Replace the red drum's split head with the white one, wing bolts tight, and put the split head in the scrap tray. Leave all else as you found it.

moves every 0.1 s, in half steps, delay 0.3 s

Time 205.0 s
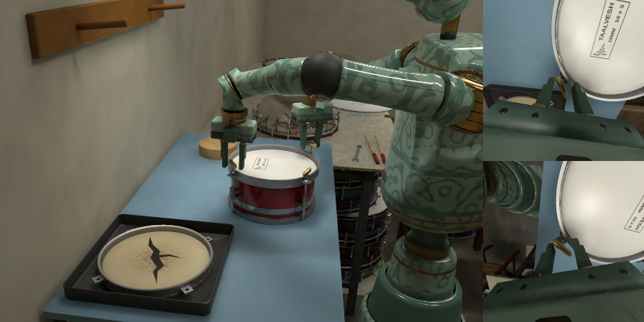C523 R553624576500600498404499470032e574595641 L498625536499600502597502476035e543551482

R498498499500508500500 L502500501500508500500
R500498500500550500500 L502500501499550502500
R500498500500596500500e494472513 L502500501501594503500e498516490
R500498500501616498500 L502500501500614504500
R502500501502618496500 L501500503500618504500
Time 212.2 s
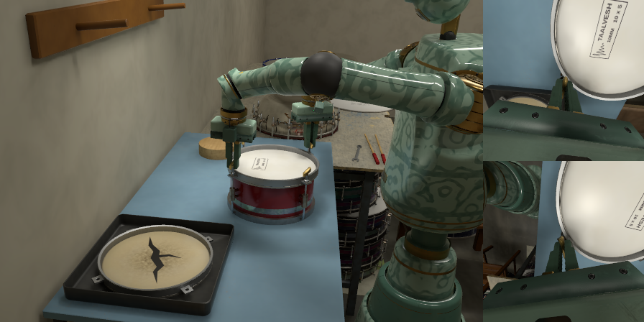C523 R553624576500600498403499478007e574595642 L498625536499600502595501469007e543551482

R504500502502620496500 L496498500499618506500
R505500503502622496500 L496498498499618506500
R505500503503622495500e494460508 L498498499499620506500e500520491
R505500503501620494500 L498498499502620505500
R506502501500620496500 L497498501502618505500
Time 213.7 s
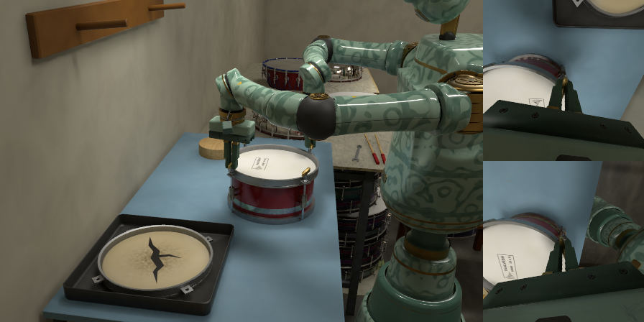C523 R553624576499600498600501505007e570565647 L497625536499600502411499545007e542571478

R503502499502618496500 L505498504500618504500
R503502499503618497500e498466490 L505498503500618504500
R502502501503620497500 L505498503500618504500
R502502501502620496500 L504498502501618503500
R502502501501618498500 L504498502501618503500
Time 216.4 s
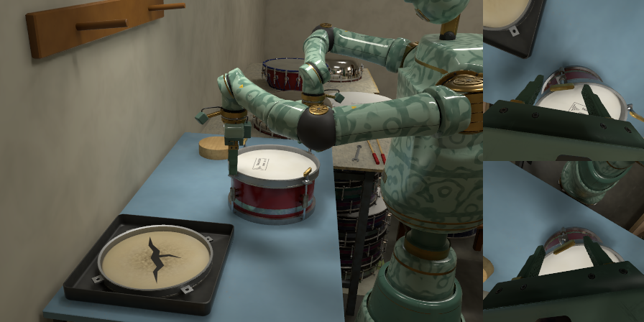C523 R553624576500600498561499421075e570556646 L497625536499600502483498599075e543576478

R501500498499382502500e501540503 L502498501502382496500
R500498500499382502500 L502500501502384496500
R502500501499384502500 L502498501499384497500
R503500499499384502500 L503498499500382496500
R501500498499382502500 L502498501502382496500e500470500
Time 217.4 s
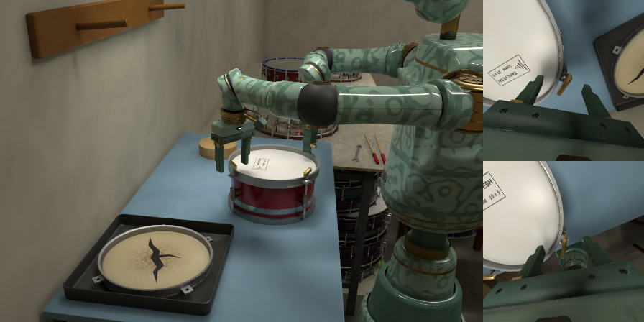C523 R553624576500600498526502597075e571575647 L497625536499600502432501427075e542564478

R500500500499384502500e505542489 L501498498502384496500
R500500500499384502500 L502498501502384496500
R500500500499382502500 L502500501502382496500e504468511
R501498498499382502500 L502498501501382498500
R503500499499392502460 L503498499501392498460
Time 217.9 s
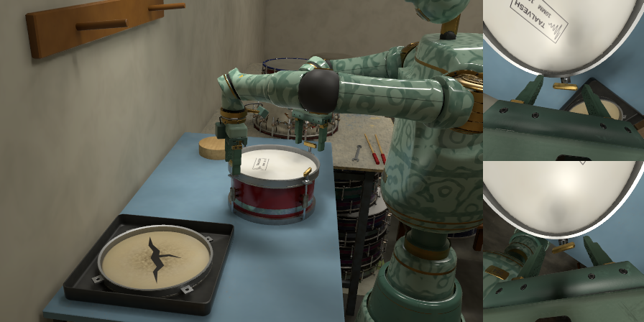C523 R553624576500600498419501558075e573588644 L497625536499600502546502411075e543556480

R500500500499432502460 L501498498501434498460
R500500500500476500460 L500498500501476498460
R500500500500498500464
hold
hold
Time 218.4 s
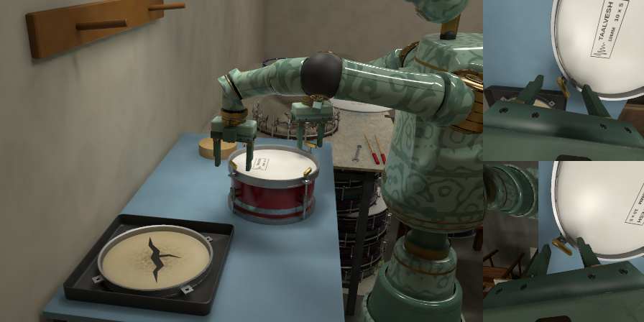C523 R553624576500600498403500475027e574594642 L497625536499600502597502476075e543550482

L500500500500500500460
L500500500500500500465
hold
hold
R500498500500508500500e499502497 L500500500499508502500
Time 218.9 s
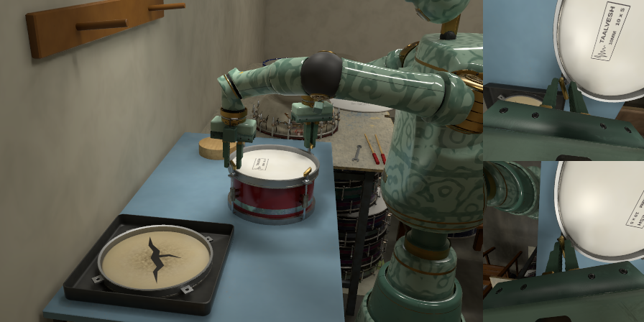C523 R553624576500600498403499476007e574594642 L498625536499600502597501477007e543551482

R500498500500550500500e497490503 L500500500499550502500
R502498501501594498500 L500500500501594503500
R502500501502614496500 L498500499500614504500
R502500501502618496500e492460512 L498500499500618504500
R504500502502618496500 L497500501500618504500
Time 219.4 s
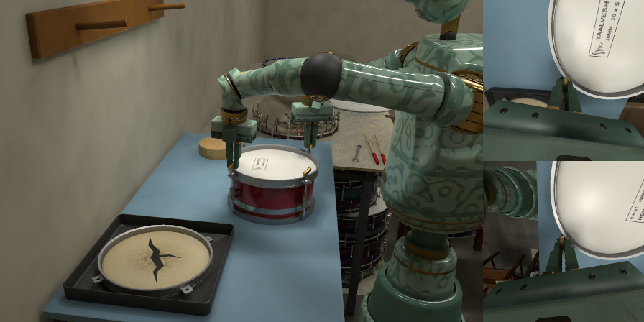C523 R553624576500600498400499491007e574594642 L498625536499600502592501462007e543552482

R504500502502618496500 L497500501501618507500e497522492
R505500503503618495500 L497500501501618507500
R506500501503620495500e493460506 L497498501502618505500
R506500501500620496500 L497498501500618504500
R506500501500618496500 L499498502502618505500
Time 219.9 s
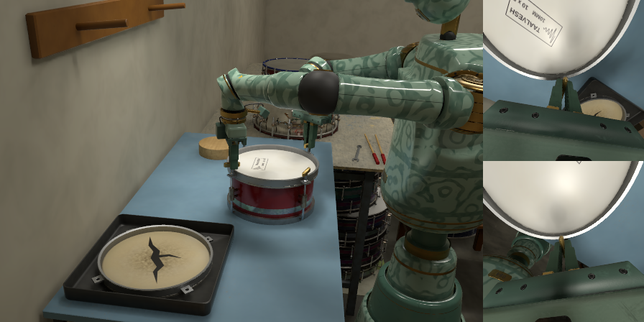C523 R553624576498600498446501584007e572584646 L498625536500600502508502400007e542559479

R506500501500618496500 L501498503502618505500
R506500501500618496500e497466501 L501498503500618504500
R506500501500618496500 L503498503501618503500
R504500500502618496500 L505498503501618503500
R504500500502618496500 L505498503500618504500
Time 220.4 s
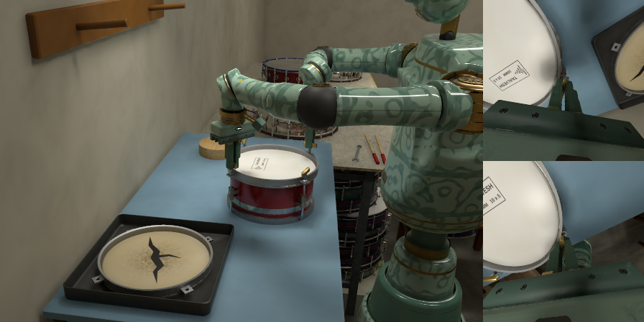C523 R553624576499600498561502579007e571571647 L497625536499600501409500459007e542567478

R504500500501618498500e500472500 L506498505501618503500e503516499
R503500499501618498500 L506498505501618503500
R502500501501618498500 L506498505500618504500
R502500501503616499500 L506498505500618504500
R502500501503616497500 L506498505500618504500
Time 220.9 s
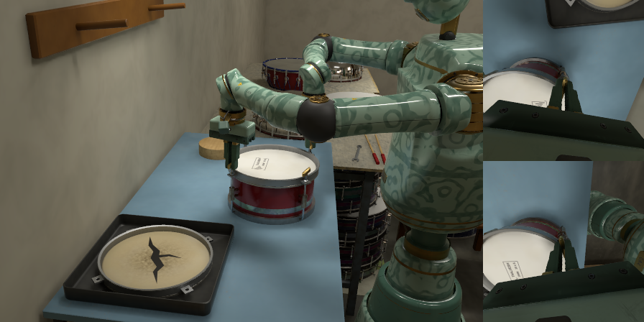C523 R553624576499600498600500491007e570563647 L497625535499600502416499554007e543572478

R502500501502618496500 L506498505500618504500
R502500501501618498500e501470489 L505498503501618503500
R502500501503618499500 L505498503501618503500
R502500501502618496500 L504498502500618504500
R502500501502618496500 L502498501500618504500
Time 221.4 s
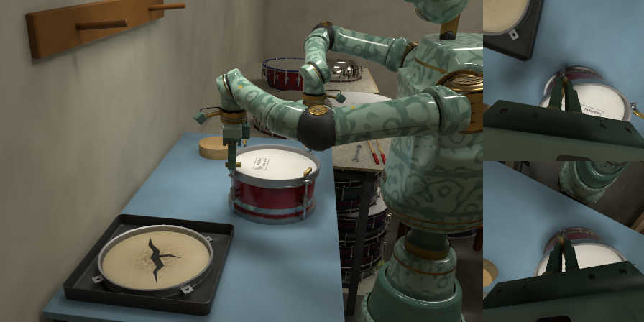C523 R553624576500600498536498407007e571553645 L497625536499600501511499599007e543578479

R502500501503610497540 L500498500501610503540
R504500502503568499540 L501498498501570503540
R502500501500524500538 L500498500501526503540
L500498500500504500514
hold
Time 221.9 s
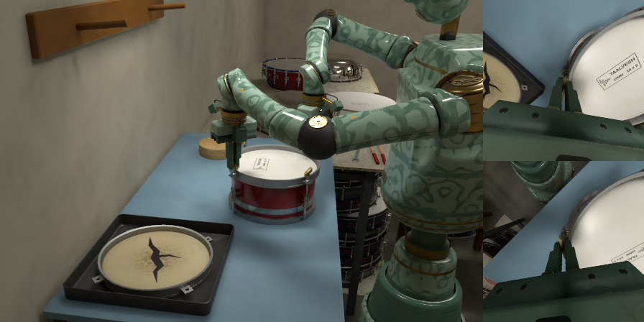C523 R553624576500600498430499429037e571542641 L498625536499600502595500531031e544584481

R500498500
hold
hold
L502500501
hold
hold
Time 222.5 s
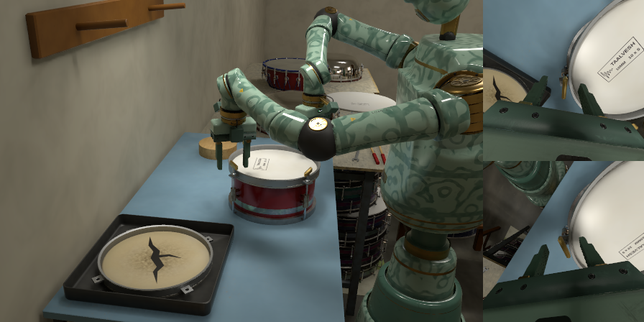C523 R554624576500600498427498432059e571542642 L498625536499600502597500526060e544584481

R501498498500452500516e498522510 L503498499500450500515
R501498498499402502500 L503498499501400498500
R500500500497384501500 L501498498502384496500
R502498501497382501500 L503498499502384496500
R502498501499382502500 L503498499501382498500
R501498498499382502500 L503498499501382498500
R501500498499382502500 L501498498502384496500
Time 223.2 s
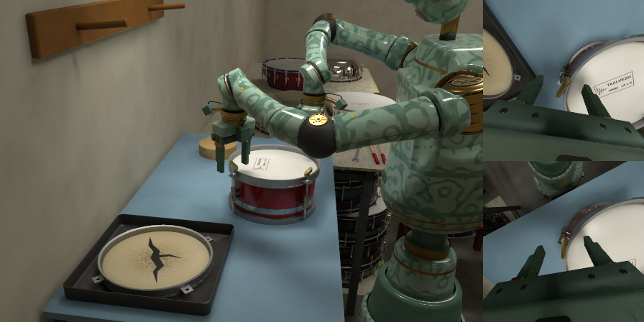C523 R553624576500600498476498403075e571548644 L498625536499600502566499575075e544581479

R500500500499382502500 L500498500502384496500
R500500500497384501500 L502498501502382496500
R500498500497384501500e501542503 L502498501502382496500
R500498500499382502500 L503500499502384496500
R501500498499382502500 L502498501502384496500
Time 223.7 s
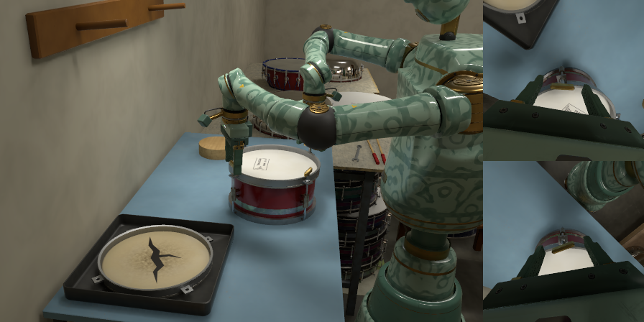C523 R554624576500600498577499436075e570557646 L498625536499600502462498593075e543576477

R503502499499384502500 L502500501500382496500
R500500500499384502500 L500498500500382496500
R500498500499382502500 L503500499502384496500
R501498498497382501500e503542499 L501498498501384498500e498470499
R503500499497382501500 L501498498501382498500
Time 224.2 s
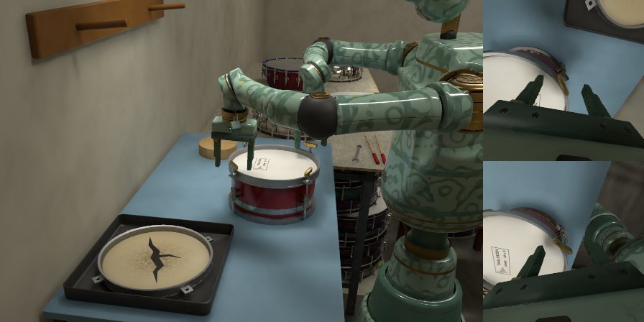C523 R554624576500600498592500540075e571567647 L498625536499600502400499507075e543569477

R500500500498384504500 L502498501502382496500
R500500500498384504500 L502498501502384496500
R501500498499382502500 L502498501502384496500
R501500498499382502500e504542491 L502498501502382496500
R500500500499384502500 L501500498502382496500
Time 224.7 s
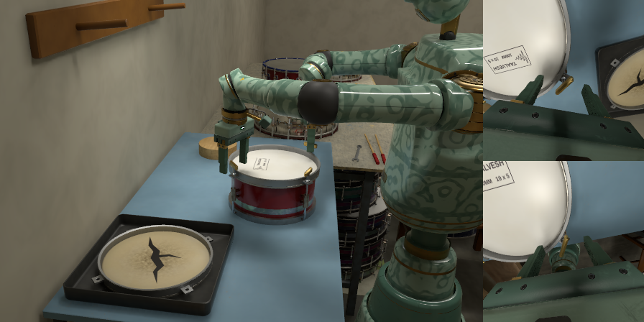C523 R553624576500600498505502600075e571577647 L498625536499600502450501414075e542562477

R502500501499384502500 L501500498502384496500e502468510
R500498500499382502500 L502498501502384496500
R501498498499382502500e507540485 L502498501499382497500
R501500498499392502460 L502498501499390497460
R500500500499434502460 L500498500501432498460
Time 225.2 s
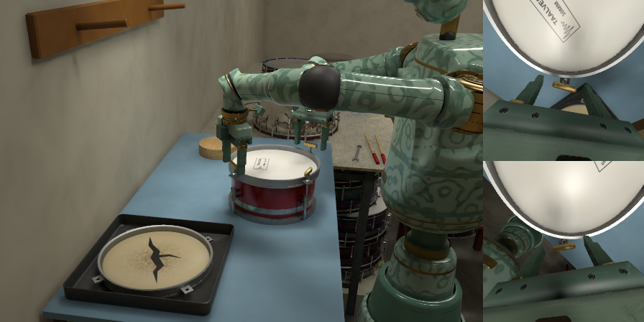C523 R554624576500600498408501538075e573590644 L498625536499600502564502423075e543553480

R500500500500476500460 L501498498502478501460
R503500499500496500460 L501500498500498500465
R503500499500502500466
R500500500500502500500
R500500500500508500500 L502500501500508500500
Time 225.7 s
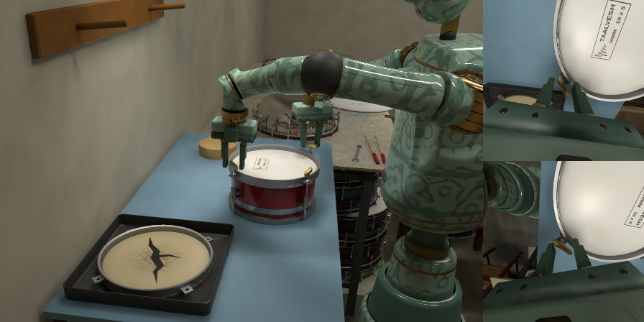C523 R554624576500600498403500475020e574595642 L498625536498600502597502477016e544550481

R500500500500550500500 L502500501501550503500
R500500500501594498500e495472511 L502500501501594503500
R502500501502614496500 L499500502499614502500
R502500501502618496500 L499500502500618504500
R504500502502618496500e493462510 L499500502500620504500
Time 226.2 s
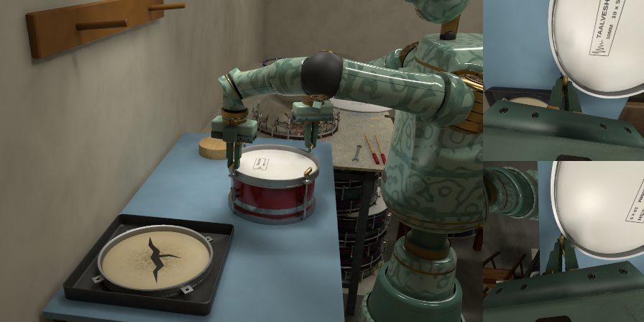C523 R553624576500600498400500501007e573592643 L498625536499600502588502453007e543553480

R504500502503618497500 L499500502500620504500
R504500502502618496500 L499498502500618504500
R504500502502618496500e493462506 L500498500502618505500e500520491
R504500500503618495500 L499498502502618505500
R504500500501618494500 L499498502502618505500
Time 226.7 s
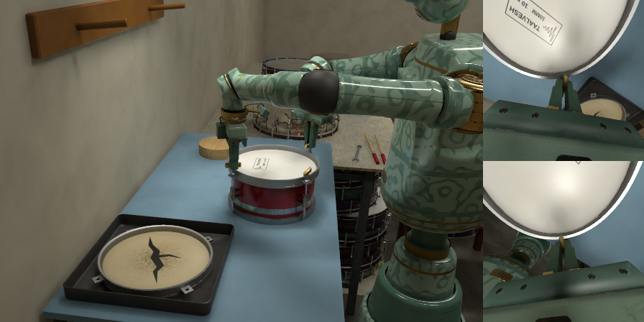C523 R553624576499600498447501585007e572583646 L498625536500600501508501400007e542559479

R504500500500618496500 L499498502502618505500
R504502500502618496500e497468501 L500498500502618505500
R504502500502618496500 L502498501500618504500
R503502499501618498500 L502498501500618504500
R503502499501618498500 L502498501501618503500
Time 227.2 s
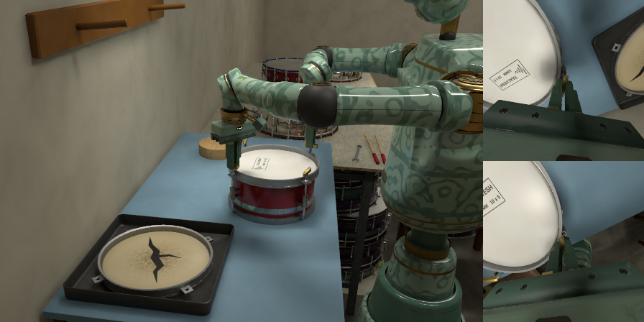C523 R553624576499600498562502579007e571570647 L498625536499600501409500459007e542567477

R503502499501618498500e499470497 L502498501499618502500
R503502499501618498500 L504498502500618504500
R501502498501618498500 L504498502500618504500
R501502498502618496500 L504498502500620504500
R501502498502618496500 L503498503500618504500
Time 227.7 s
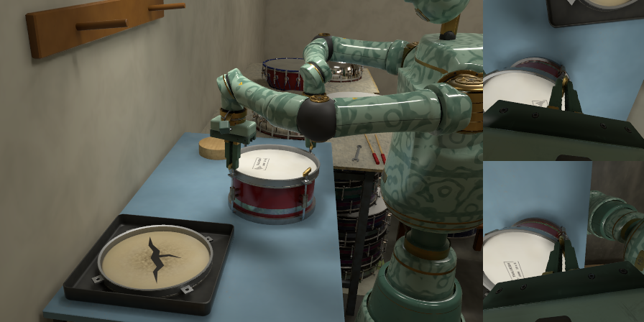C523 R553624576499600498598500479007e571561647 L497625536500600502422499563007e543574478

R500502500503618497500e498472490 L501498503500618504500
R500502500503618497500 L502498501500618504500
R500502500501618498500 L502498501500618504500
R499502502501618498500 L502498501500618504500
R499502502503618497500 L500498500500618504500e504514502
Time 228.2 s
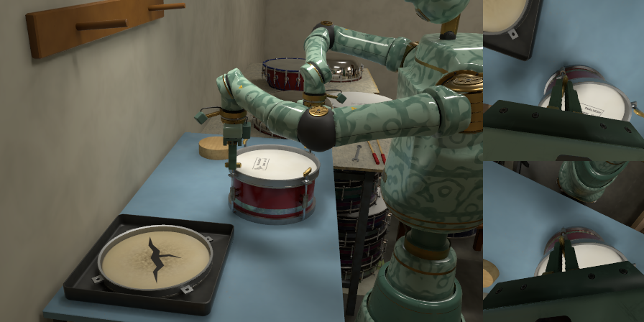C523 R554624576500600498525498403007e570551645 L497625536500600501523499597007e544580479

R501502503503610497540 L500498500501610503540
R501502503503568499540 L498498499501568503540
R499500502500524500540 L500500500502524501538
R500498500500504500513
hold
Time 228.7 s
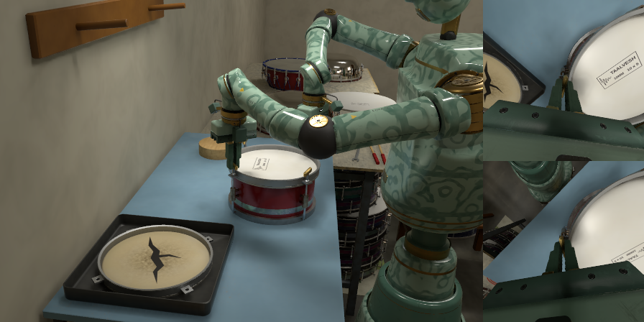C523 R554624576500600498433499426018e571543642 L498625536499600501594500535021e544583481

L500498500
hold
hold
hold
hold
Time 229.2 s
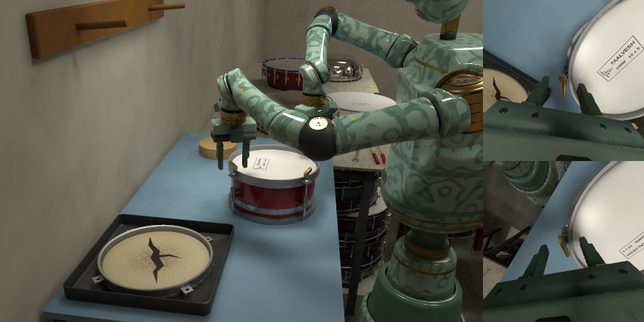C523 R553624576500600498425499434060e571542641 L497625536499600502597500525059e544584481

R503500499499450502515 L502500501500452500516
R501498498497400501500 L502500501501402498500
R500498500497384501500e496544518 L502498501502384496500
R500500500497384501500 L502498501502382496500
R502500501499382502500 L500498500502382496500
R502498501499382502500 L501500498502382496500
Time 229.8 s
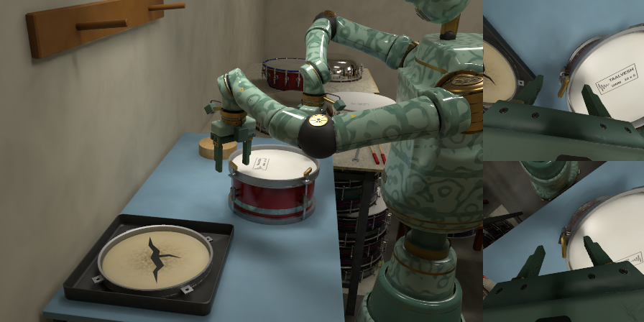C523 R553624576500600498464498407075e571545643 L498625536499600502575500566075e544582480

R501498498499382502500 L501498498502382496500
R501500498497382501500 L503498499500384496500
R500500500497382501500 L502498501499384497500
R500500500499384502500e499540506 L502500501501382498500
R500500500499384502500 L502498501502382496500
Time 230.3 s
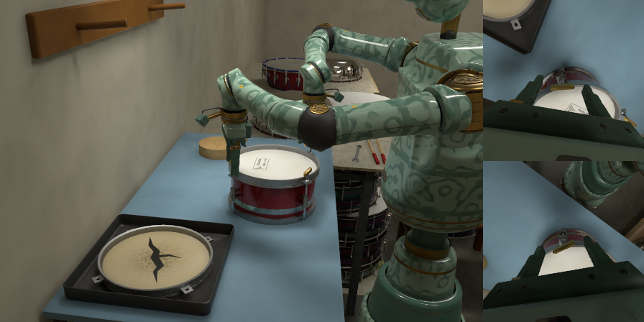C523 R553624576500600498576499435075e570557646 L497625536499600502463498593075e543575478

R501500498499382502500 L501498498502384496500
R501498498499382502500 L500498500502384496500
R503500499499384502500 L502500501502382496500e500470500
R500500500499384502500 L502498501502382496500
R500500500497382501500e504542500 L502498501502384496500
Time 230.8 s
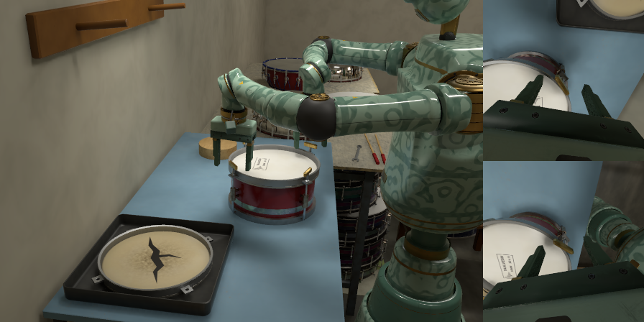C523 R553624576500600498596500529075e570566647 L497625536498600502402498519075e543571477

R501500498497382501500 L502500501502384496500
R500498500498384504500 L500498500500384496500
R500498500498384504500 L503498499502384496500
R502500501499382502500e503540493 L503498499501382498500
R503500499499382502500 L501500498502382496500
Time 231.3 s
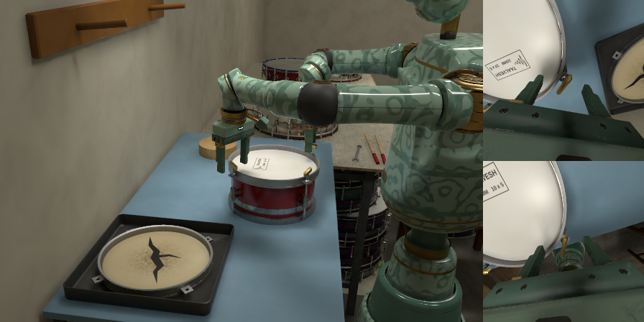C523 R553624576500600498506502600075e571577647 L497625536499600502449501414075e542563478

R501500498499384502500 L500500500502384496500
R500500500499384502500 L500498500502384496500e501470512
R500500500499382502500 L502498501502382496500
R501498498499382502500e508544484 L502498501501382498500
R501500498499392502500 L503498499501392498500
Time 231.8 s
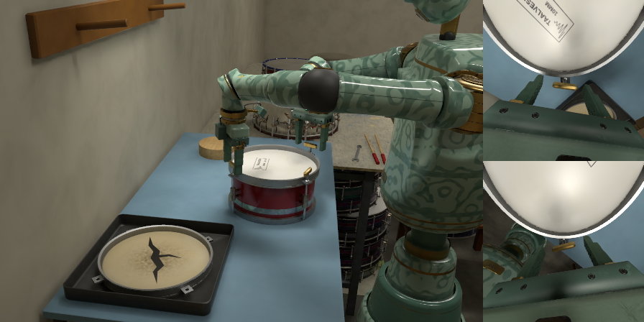C523 R553624576500600498419501559075e572585645 L497625536499600502544502410075e543558479

R500500500499434502500 L501498498501432498500
R500500500500476500500
hold
hold
R503498499500502500460 L502500501500500500460
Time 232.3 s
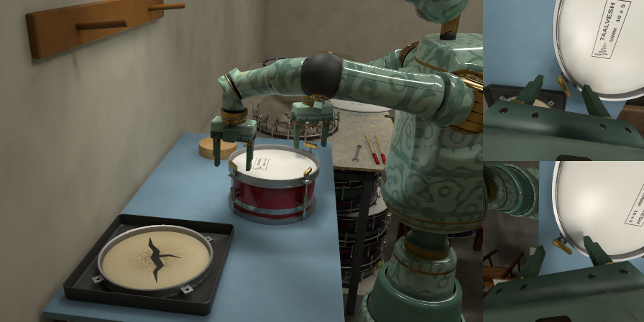C523 R553624576500600498403500477075e574595642 L497625536499600502597502476075e543551482

R502498501500502500460 L502500501500500500460
R500500500500500500460 L502498501500500500460
R500500500500500500465 L501498498500500500463
hold
L500500500
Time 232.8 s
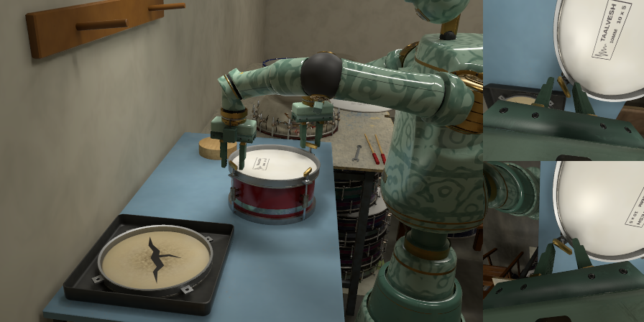C523 R553624576500600498403500477030e574595642 L497625536499600502597502476027e543551482

R500498500499506502500 L500500500500506500500
R500498500500542500500 L500500500499538502500
R500498500501580498500 L500500500499572502500
R502498501501596498500e493468510 L500500500501588503500
R502498501501598498500 L498500499500590504500
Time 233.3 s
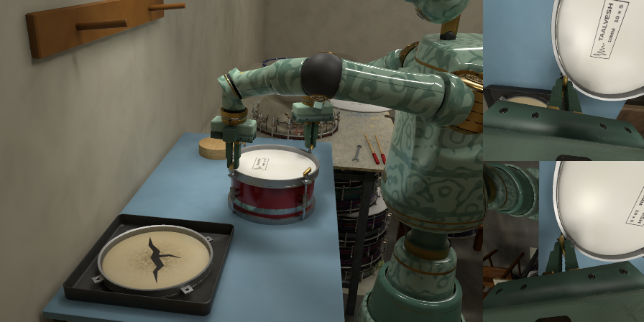C523 R553624576500600498401499483007e574595642 L498625536499600502596501470007e543551482

R502498501502600496500 L498500499500590504500
R502498501502600496500 L497500501500590504500e500512496
R504498502502598496500e494466504 L497498501500592504500
R504498502502598496500 L497498501499592506500
R504498502502600496500 L497498501502590505500
